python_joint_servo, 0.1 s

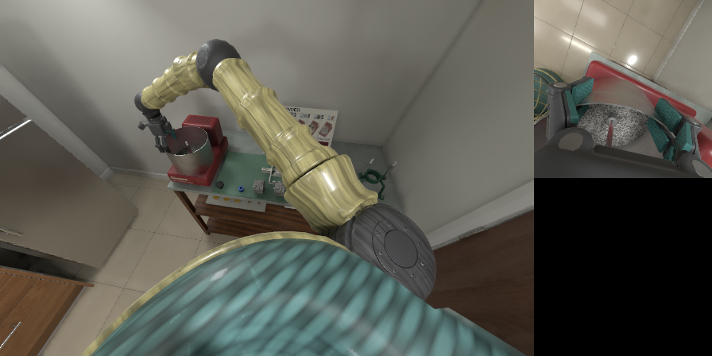R joints 105 9 35 55 138 59 -25, 986 -105 212, 4 2 -100, 78 -63 1, 96. Torso joints 799. Base. Head -39 52. Camera 109 -49 840, 47 -39 -79, -64 -77 0
arm.servo_j([1.835, 0.149, 0.615, 0.969, 2.406, 1.022, -0.434])
arm.gripper.move(0.096)
torso.move(0.799)
base.move(0.000, 0.000, 0.000)
head.move(-0.689, 0.910)

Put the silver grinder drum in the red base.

arm.servo_j([1.830, 0.137, 0.609, 0.955, 2.401, 1.034, -0.430])
arm.gripper.move(0.112)
